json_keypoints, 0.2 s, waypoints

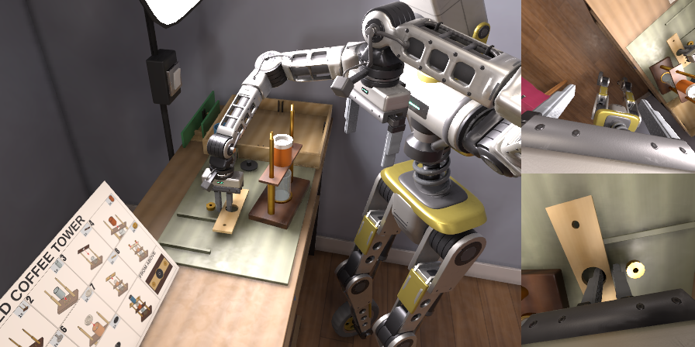R 484 -257 824, 3 6 -100, 84 -54 0, 19. L 312 138 1247, 0 0 -100, 0 -100 0, 110. Base. Camera 727 667 1664, -29 -74 -60, -93 37 -1
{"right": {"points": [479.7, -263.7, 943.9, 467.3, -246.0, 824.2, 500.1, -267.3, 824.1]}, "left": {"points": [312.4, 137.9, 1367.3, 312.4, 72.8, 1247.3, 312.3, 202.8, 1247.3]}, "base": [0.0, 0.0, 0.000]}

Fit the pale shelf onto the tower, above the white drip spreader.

{"right": {"points": [476.7, -273.3, 973.9, 471.1, -261.3, 854.2, 488.9, -270.5, 854.1]}, "left": {"points": [312.5, 138.0, 1367.5, 312.5, 72.9, 1247.5, 312.5, 202.9, 1247.5]}, "base": [0.0, 0.1, 0.000]}
